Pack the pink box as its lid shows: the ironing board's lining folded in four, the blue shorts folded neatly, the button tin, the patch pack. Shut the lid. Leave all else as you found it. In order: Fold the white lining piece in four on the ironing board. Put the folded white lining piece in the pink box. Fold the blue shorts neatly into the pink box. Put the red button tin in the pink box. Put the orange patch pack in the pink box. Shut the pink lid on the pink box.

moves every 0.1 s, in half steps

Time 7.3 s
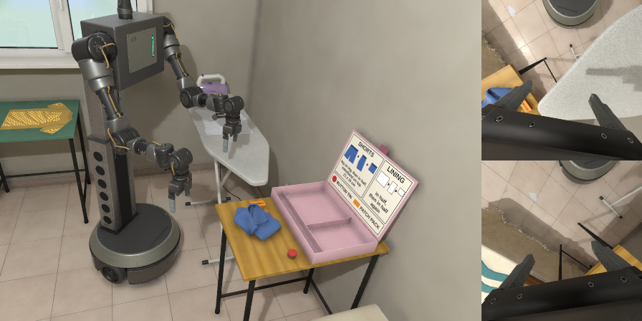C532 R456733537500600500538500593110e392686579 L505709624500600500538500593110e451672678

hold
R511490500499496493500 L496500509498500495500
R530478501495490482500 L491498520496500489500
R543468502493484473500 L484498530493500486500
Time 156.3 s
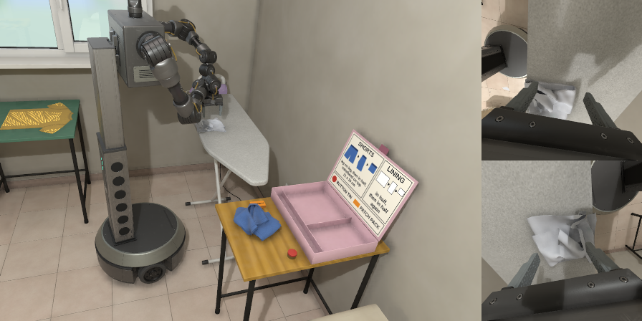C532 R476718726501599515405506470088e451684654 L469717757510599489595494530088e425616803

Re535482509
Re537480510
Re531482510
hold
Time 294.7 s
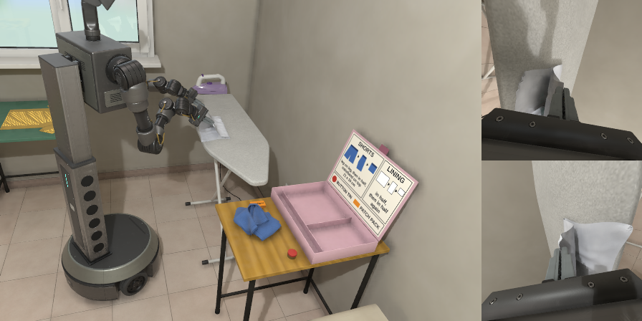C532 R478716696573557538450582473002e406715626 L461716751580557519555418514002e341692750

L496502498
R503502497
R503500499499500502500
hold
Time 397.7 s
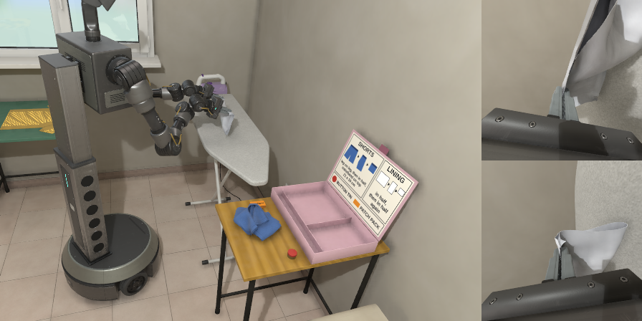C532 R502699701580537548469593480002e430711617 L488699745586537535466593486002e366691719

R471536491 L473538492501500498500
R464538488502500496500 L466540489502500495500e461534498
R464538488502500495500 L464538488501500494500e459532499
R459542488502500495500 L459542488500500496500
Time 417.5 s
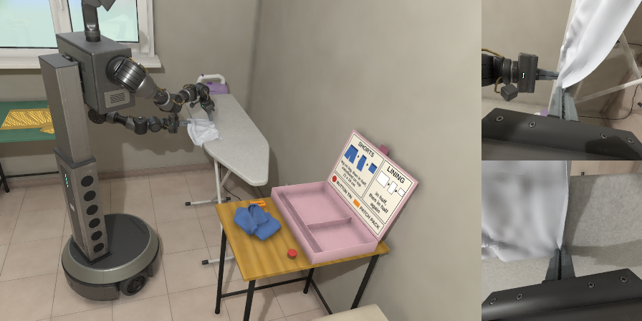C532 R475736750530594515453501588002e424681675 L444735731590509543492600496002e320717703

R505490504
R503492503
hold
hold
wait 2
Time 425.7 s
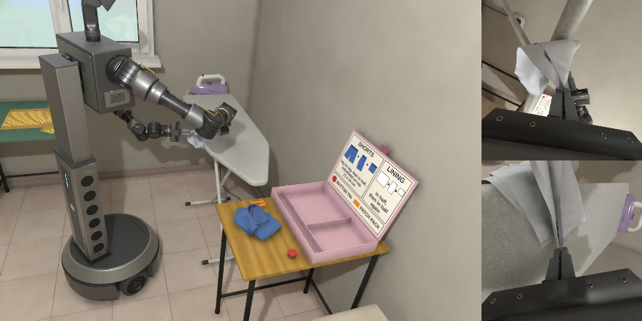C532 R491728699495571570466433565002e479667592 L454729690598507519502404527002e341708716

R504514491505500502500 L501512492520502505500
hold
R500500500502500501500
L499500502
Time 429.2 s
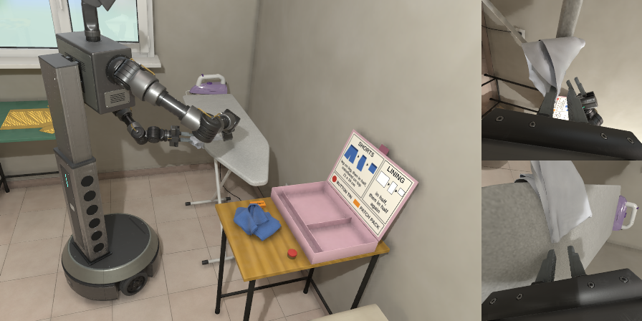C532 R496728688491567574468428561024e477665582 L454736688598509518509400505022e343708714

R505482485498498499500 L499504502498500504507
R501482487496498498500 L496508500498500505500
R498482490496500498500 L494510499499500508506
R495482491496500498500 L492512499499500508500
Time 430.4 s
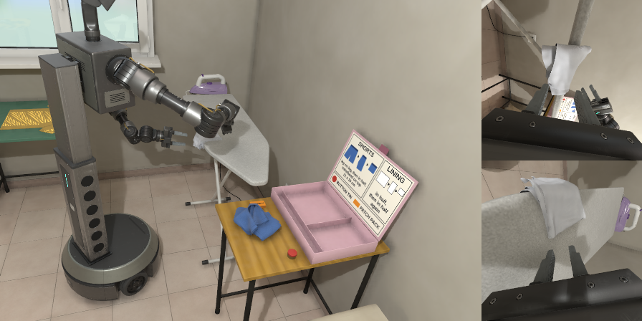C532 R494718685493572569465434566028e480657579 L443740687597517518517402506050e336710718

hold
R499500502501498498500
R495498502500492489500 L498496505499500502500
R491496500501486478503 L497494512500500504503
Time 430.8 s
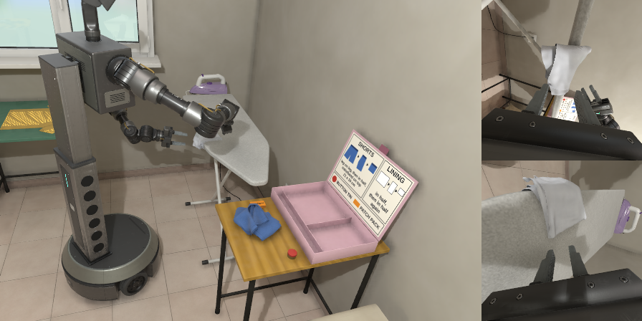C532 R494718685494572569459435564028e480657579 L443740688597518518517402507050e336710718

R489494500502484472500 L496492514
R488496497502484472505 L497492512500500504505
R487496499502482472500 L496492514500500504500
R489494500502482472500 L496492514500500504500
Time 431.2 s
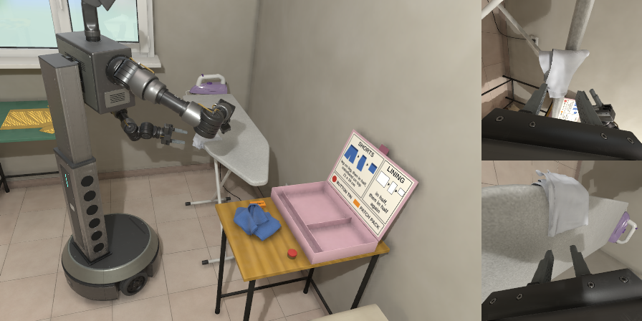C532 R491717684500572569439445557033e479657576 L442738691596521518521402506055e335709722

R489494500500482471500 L496492514500500504500
R489494500500482471504 L497492512500500504504
R489494500502482472500 L496492514
R489494500502482472500 L496494514500500504500
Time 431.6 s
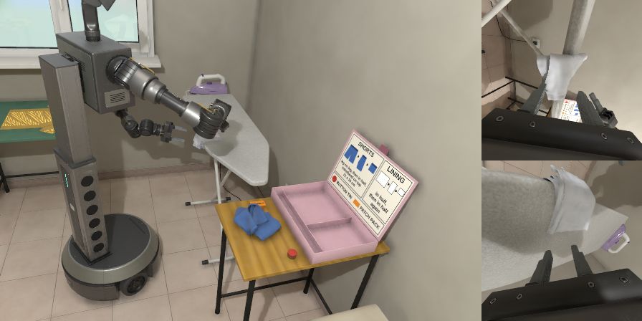C532 R489716684506571570422460548037e479656575 L441737694595524518523403506059e334708726

R489494500502484472500 L497492512500500504500
R489494500502484472504 L497492512500500504503
R487496499502482472500 L496492514500500504500
R489494500502482472500 L496492514500502504500
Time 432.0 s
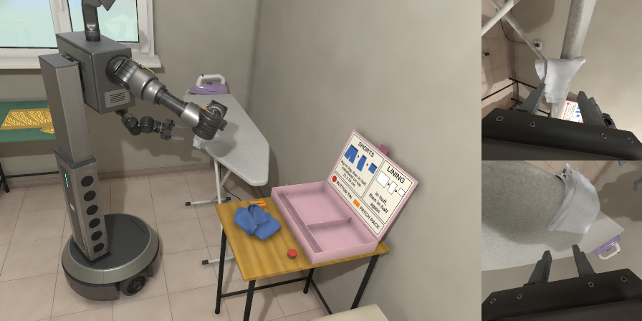C532 R487715684512569572410477537041e478656572 L441735696594528518527404506062e333707729

R488494501502482472500 L497492512500502504500
R489494500502482472503 L496492514500500504504
R487494499502482472500 L496494514
R487494499499484473503 L496492514500500504500
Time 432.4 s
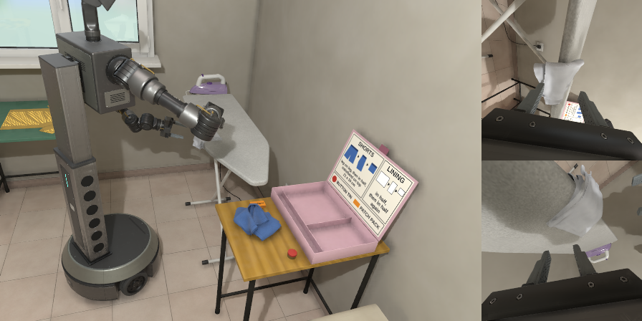C532 R484714684516565574403496524047e477657570 L440734699594530517530405505066e333706733

R487498500495486473500 L498492510500500504500
R485500500493486473503 L500492509500500504504
R482502501490488474500 L500494511499500506500
R485502500488488473503 L500492509499500506500
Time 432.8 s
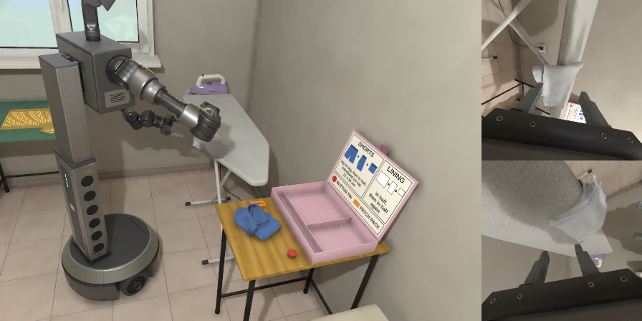C532 R481714684522566572402517514053e477658571 L440732701592534517534406506070e333705736

R485502500486488472500 L500492509498500505500
R485502500488488473503 L500492509498502505504
R485502500488488473500 L500492511499502506500
R483502499488488473503e502506514 L500492509499500506500
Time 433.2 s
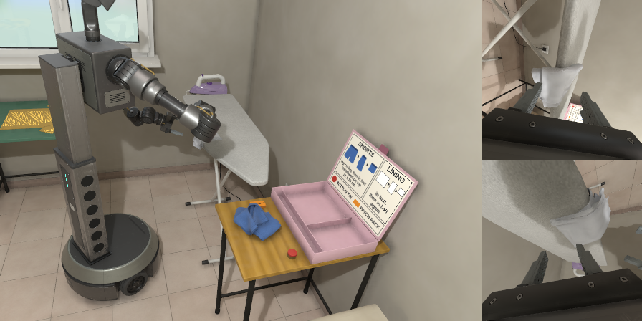C532 R478714684529567568407537503059e477660574 L440731703591538516538408506074e333703739

R485502500488488473500 L500492509499500506500e508490517
R485500500488488473503 L500492509499500506504e506488520
R485502500488488473500 L500492511499500506500
R483502499488490473503 L500492509498500505500
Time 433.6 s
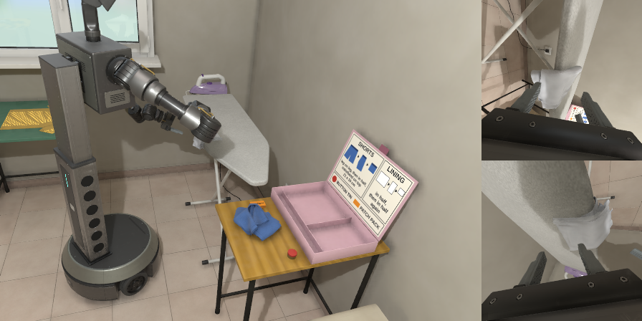C532 R475715684537567565417555491065e477662576 L440729705589543516542410507078e334701742

R483500499488490473500 L500492509498500505500
R484498501488488473503 L500492509499502506504
R484500501488488473500 L500492509499502506500
R484500501488488473503 L500492511499500506500
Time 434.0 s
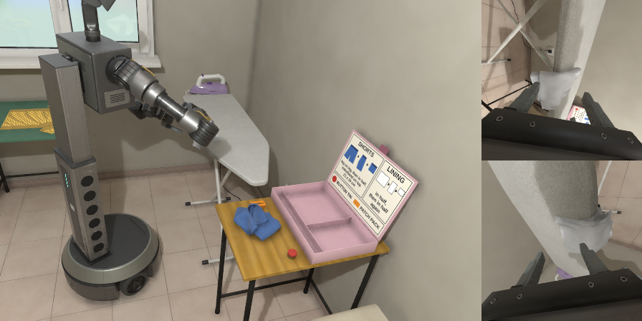C532 R471715684545564562431569479071e475667578 L440727707587546515546411507082e334699745

R484500501490488474500 L500494511
R487498500491490476500 L499494506498500504500
R488496501492490479503 L499494506498500505504
R490496502492492479500 L499492506499500506500
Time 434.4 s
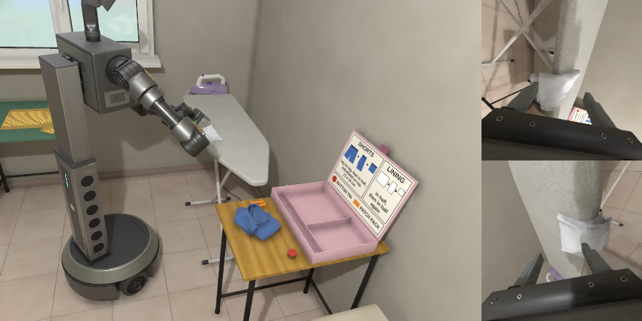C532 R468714684550561562445577468074e466680577 L440726709585550515549413508086e334698747

R495498502494492480503e402606517 L499494506500502504500
R495500498493492477500e393602528 L499494506498502504500
R495500498490492474500 L500494509498500504500
R495504496490494478500 L501494507498500504500
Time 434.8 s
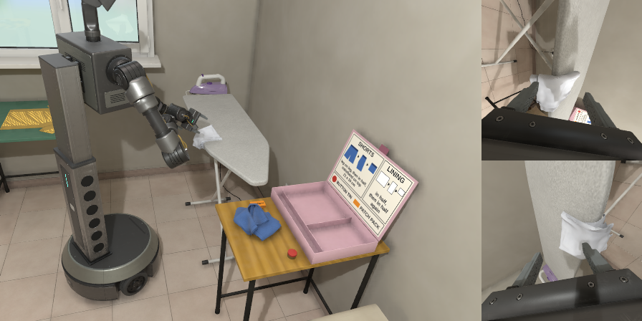C532 R465714684554557562459582459077e445701582 L440725710584552514552415509086e333697749

L498498504499500502503
hold
R504502500501502498500
hold
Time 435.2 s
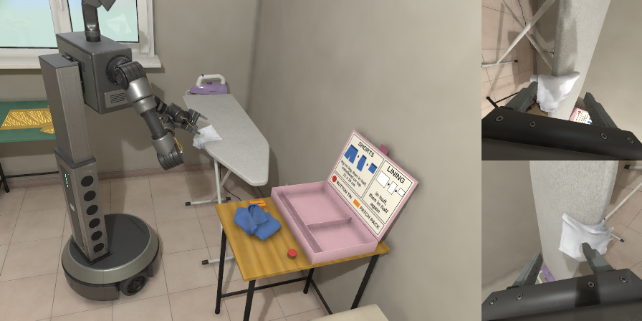C532 R466715684556556561462583459077e439705584 L440725710584553514552415509089e333697749

hold
hold
R483514494507502494508 L500514491502500490506
R465528486513504486515 L500530485505500480514
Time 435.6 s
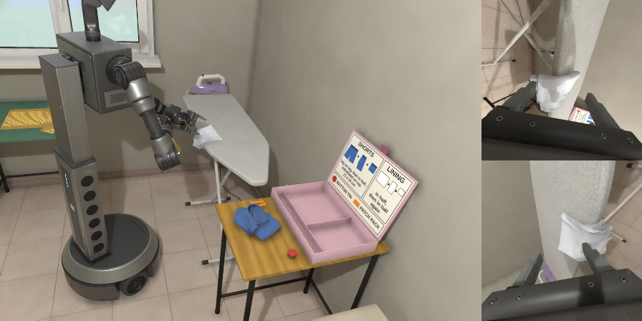C532 R463717683558553562464585461077e436706583 L441727709586549514548413508101e333697748

R454534481516506483500 L498536481505498474500
R454534481516508483521 L495534482506498472507
R455536484516508483500e447508472 L495534482506498472500e493528457
R458536485516506483504e453506477 L498534486505498474500
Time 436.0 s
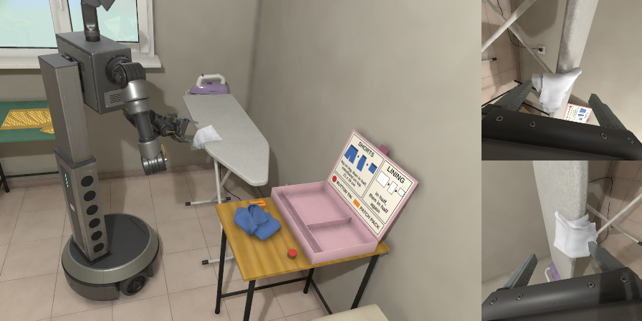C532 R454724679567537564474593474102e422710577 L440734706594531517530405505110e332702741

R471546491516510483500e454510490 L502534486504498476500
R486554498518514480504 L506532487504498477500
R490556502519516478500 L505528489503498479500
R491558500517516477503 L506530492504498482500
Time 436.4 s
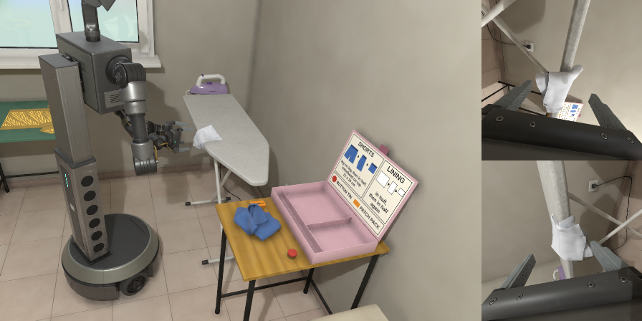C532 R450735679578518561486598488110e411713578 L441741703597514519514401503110e331707731

R491556500516516479500e430520538 L507530490504498482500
R491554500515514481500e425518545 L507528490504498482500
R492534499510508487500 L503516493503498488500
L501506498
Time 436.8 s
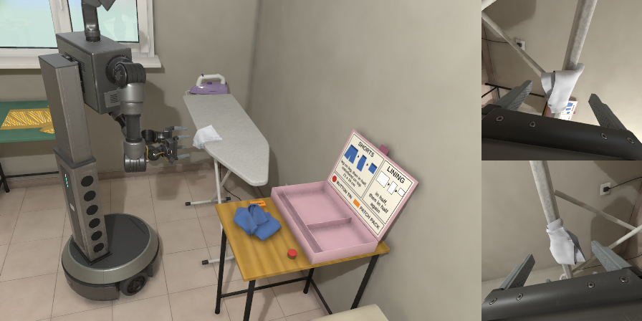C532 R449744679583503555498600498110e399716586 L442745702598504520504400500110e333710720

hold
L499502502500500500500
L500500500
R500500500
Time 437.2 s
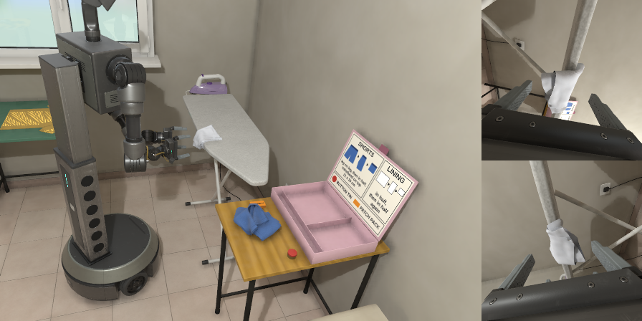C532 R449744679583503555498600498110e399716586 L442745702598503520504400500110e333710720

hold
hold
R509498515 L511502505500506500500
R515498529500496500500 L522504510500512500500
R520498538 L526506514500514500500
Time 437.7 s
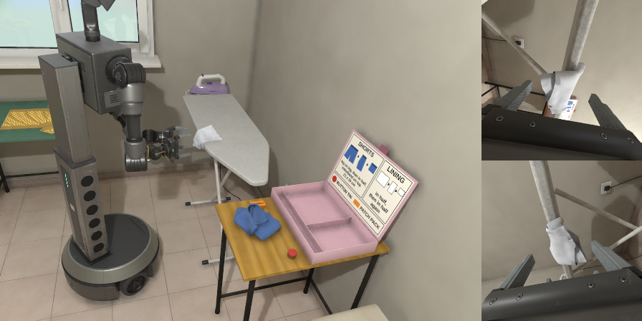C532 R450744682583503556498600498110e400717588 L444746703599503516503400500110e334709721

R522498534500496500500 L527508512499514502500
R529498528 L531502510
R539498520 L532500506
R543498517 L535498505
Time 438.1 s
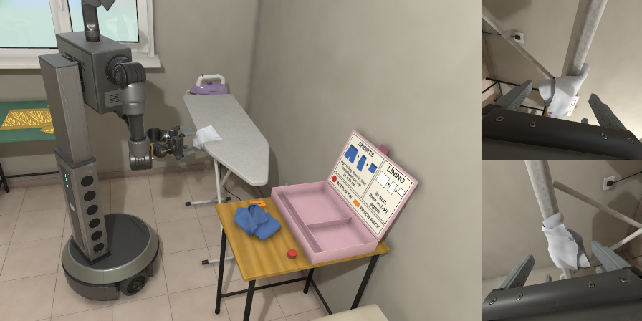C532 R457744688582503557498600498110e404717592 L451747705599504510504400500110e339707723

R543498517 L536498508
R543498517 L537496510500500500500
R543498517 L540496509
R541496516 L540496509
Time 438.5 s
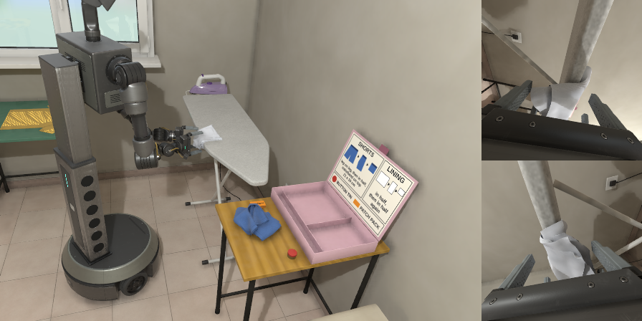C532 R466743691582503557498600498110e410717596 L459746707599504510504400500110e345705719

R535496514 L538494508
R515496505 L517494506
R494494499499498502497 L496492500
R481492494 L482490496
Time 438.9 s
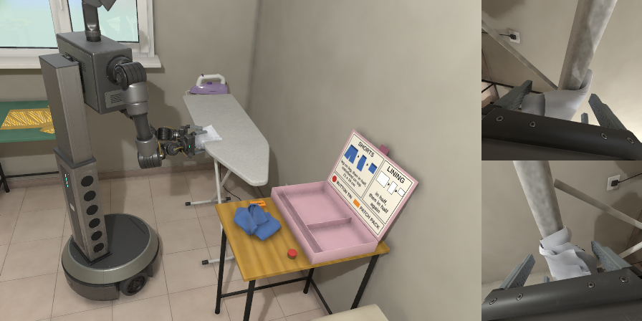C532 R470742693582503558497600498107e412716596 L463745708599504510504400500110e348704718

R479492493500500500500 L482488496
R482494492 L485490495
R484494493501500498495 L486492496500500500497
R485494493 L486492496e492498518
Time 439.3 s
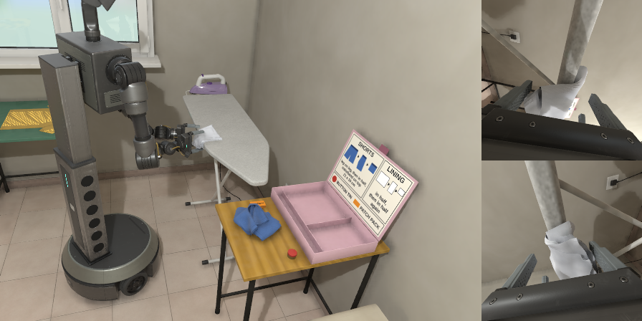C532 R466741691581503558498600498102e410717594 L460743707599504510504400500110e345705722

R485494495500500500496 L486492498500500500494
R485494495 L486490498
R485492495500500500496 L486490498501500498497
R487492494 L486492498
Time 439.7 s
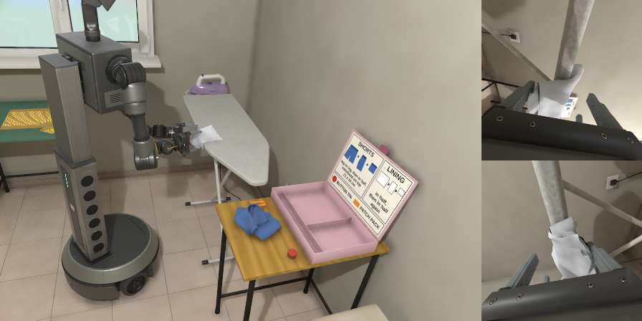C532 R463740690581503558498600498094e409717593 L456741706599504510504400500101e343705726

R487494494500500500494 L485492495500500500493
R489494495e502500496 L486492496
R489492495500500500494 L488492497500500500493
R491492496 L490492498
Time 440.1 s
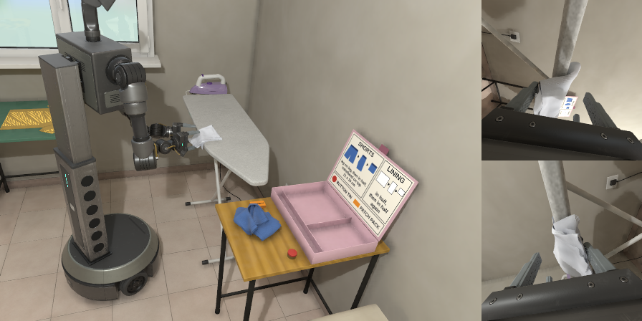C532 R460738689581503558498600498082e408717591 L453739705599504510504400500087e340705728

R491492496500500500493 L490490498500500500493
R491492496 L490490498
R491492496500500500489 L490492498499502497487
R493494497 L492492499
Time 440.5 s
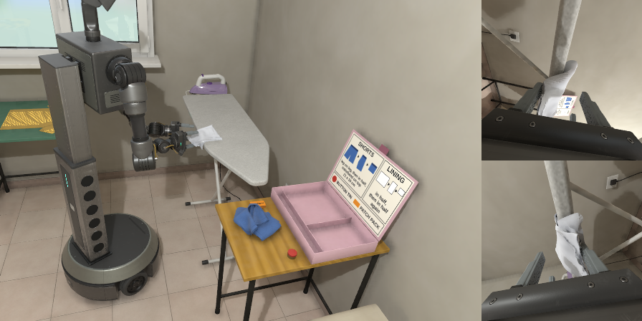C532 R458736688581503558497600498064e408717590 L451737705599504510504400500067e339705730

R495494498500500500489 L495492498500500500487
R496494498 L496492498
R496494498501500498488 L496492498500500500487
R496494500 L496492498
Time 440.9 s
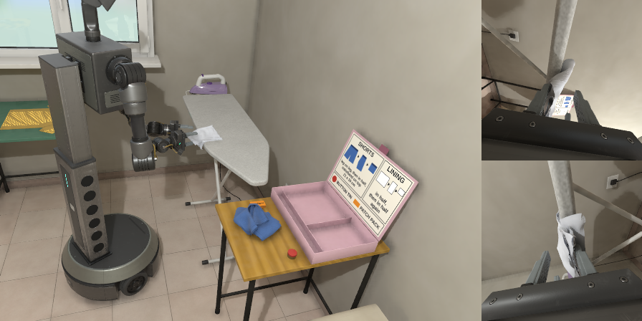C532 R458735688581503558498600498041e407717589 L450736705599504510504400500041e338705731

R496496500500500500500 L496492500
R498496499 L496496500
hold
hold
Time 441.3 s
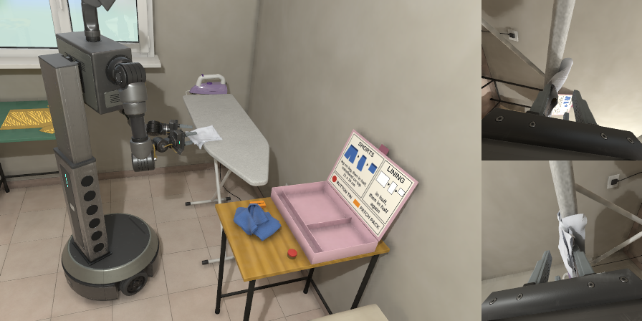C532 R457735688581503558498600498041e407717589 L450735705599504509504400500041e337705732

hold
R502506501500500500510 L500502500500500500493
R505512502500500500520 L500506500500500500486
R505516502 L502508501
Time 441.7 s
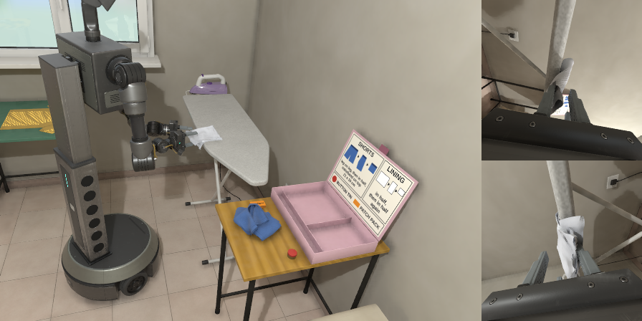C532 R458736688581503558498600498060e407717590 L450736705599504509504400500027e337705732

R505516502500500500517 L502508501500500500494
R505516502 L500506500
R507512503 L500506500500500500493
R511508505 L500506500
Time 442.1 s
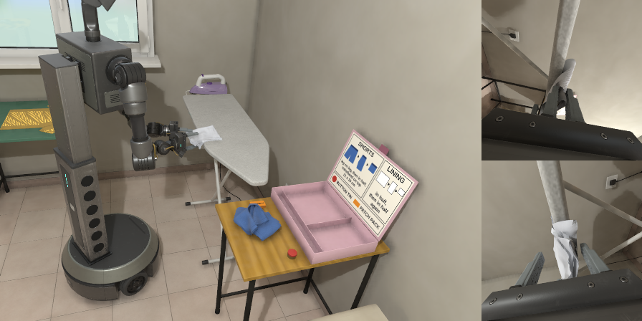C532 R459739689581503558498600498070e407717591 L450737705599504509504400500014e337705731

R516504507 L501506498500500500493
R520502509 L501506498
R520500509 L500506500
R521498507 L500506500
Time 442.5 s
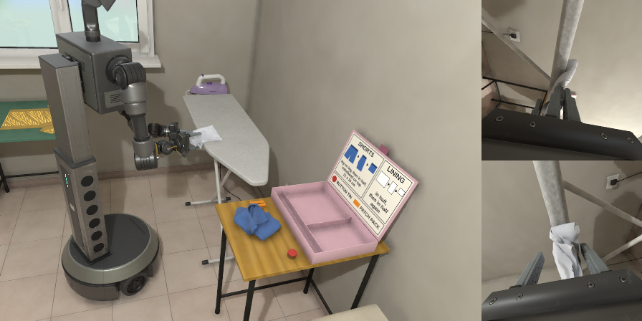C532 R463740690581503558498600498070e409717593 L450739705599504509504400500006e337706730

R519498506500500500496 L500506500
R509498504
R500496500500500500495
R495496498
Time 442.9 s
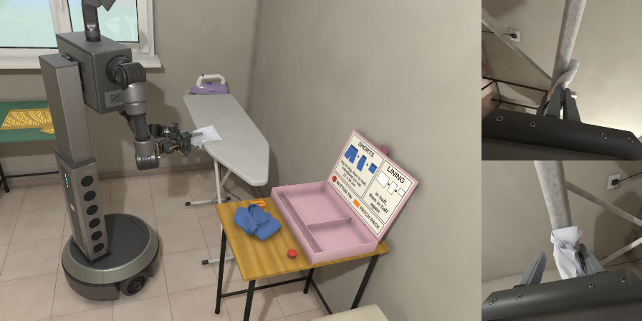C532 R465739691581503558498600498062e411717593 L450739705599503509503400500006e338706729

R495496498500500500495
R489494495
R485492493500500500495
R479490493
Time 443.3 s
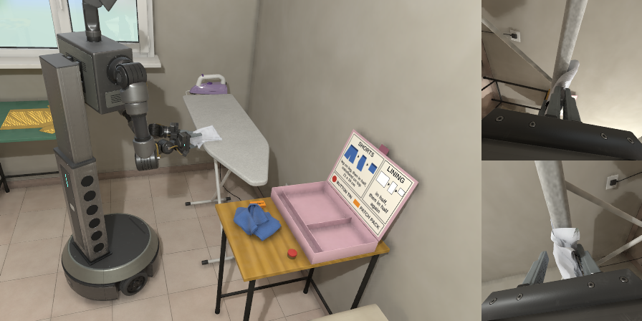C532 R463738690581503558497600498052e410717592 L450739705599504509504400500006e338706729

R479486493501500498491
R484492493
R491492496500500500491
R495492498
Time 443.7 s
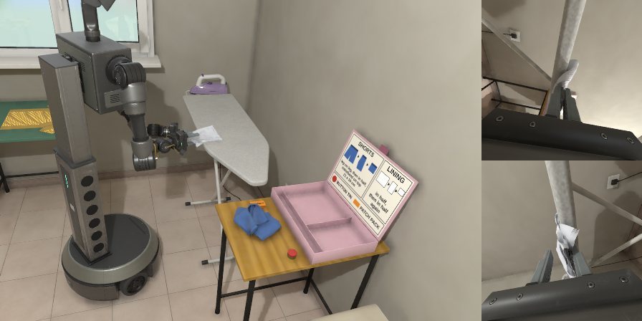C532 R460736689581503558498600498035e408717591 L450739705599504509504400500006e337706729

R493492497
hold
hold
hold
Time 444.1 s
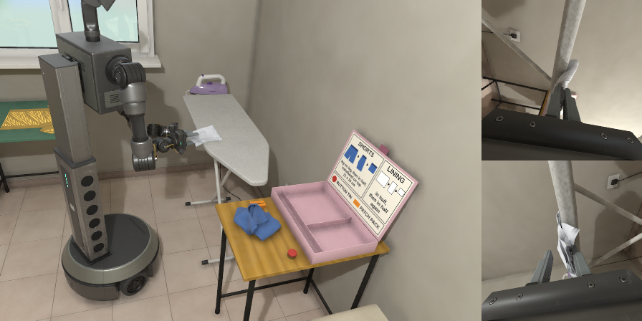C532 R459735688581503558498600498035e408717590 L450739705599503509503400500006e337706729

hold
hold
R499498502500500500490
R497502501
